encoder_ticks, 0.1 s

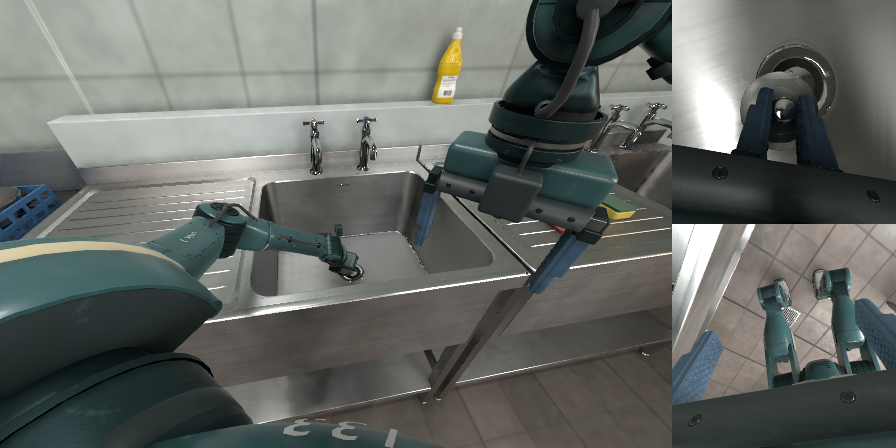R joints 121 10 -91 96 -59 91 -94, 350 37 1126, 0 0 -100, 0 -100 0, 110. L joints 61 43 -100 63 45 -32 66, 598 366 685, 54 11 -84, 22 -97 2, 19. Torso joints 383. Camera 99 50 1323, 64 45 -62, 58 -82 0
3430,2158,1010,3140,1380,3081,981,110,2740,2534,910,2763,2560,1687,2804,19,383

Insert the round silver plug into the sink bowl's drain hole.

3431,2158,1010,3141,1380,3081,982,110,2730,2470,911,2658,2611,1714,2756,0,383
